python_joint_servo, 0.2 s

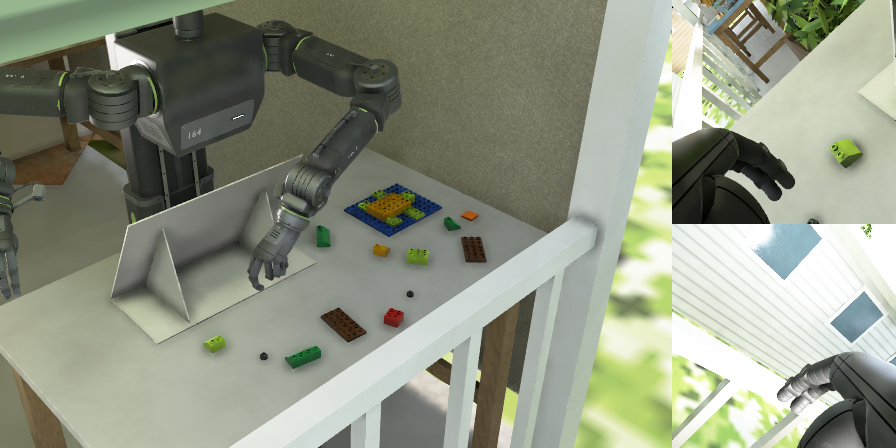R joints 79 136 -90 130 57 -28 41, 297 -561 272, 30 -15 -94, 85 -40 34, 69, tips 13 -2 104, 20 80 106, 5 80 105, -8 34 55, -18 33 50. L joints 89 9 -107 88 99 -37 -16, 444 -136 143, 0 1 -100, -1 100 1, 46, tips 13 -10 104, 20 -69 106, 5 -69 105, -9 -34 55, -18 -33 50. Torso joints 762. Base. Camera 1428 -911 1077, -60 58 -55, 70 72 0
right.servo_j([1.384, 2.376, -1.567, 2.263, 0.996, -0.497, 0.714])
right.gripper.move(0.069)
right.move_thumb(0.013, -0.002, 0.104)
right.move_index(0.020, 0.080, 0.106)
right.move_middle(0.005, 0.080, 0.105)
right.move_ring(-0.008, 0.034, 0.055)
right.move_little(-0.018, 0.033, 0.050)
left.servo_j([1.557, 0.153, -1.873, 1.544, 1.734, -0.644, -0.273])
left.gripper.move(0.046)
left.move_thumb(0.013, -0.010, 0.104)
left.move_index(0.020, -0.069, 0.106)
left.move_middle(0.005, -0.069, 0.105)
left.move_ring(-0.009, -0.034, 0.055)
left.move_little(-0.018, -0.033, 0.050)
torso.move(0.762)
base.move(0.000, 0.000, 0.000)

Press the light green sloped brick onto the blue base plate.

right.servo_j([1.382, 2.377, -1.563, 2.264, 1.000, -0.496, 0.713])
right.gripper.move(0.070)
right.move_index(0.020, 0.080, 0.105)
left.servo_j([1.476, -0.046, -1.929, 1.406, 1.622, -0.561, -0.146])
left.gripper.move(0.047)
left.move_middle(0.006, -0.068, 0.105)
left.move_little(-0.018, -0.033, 0.049)
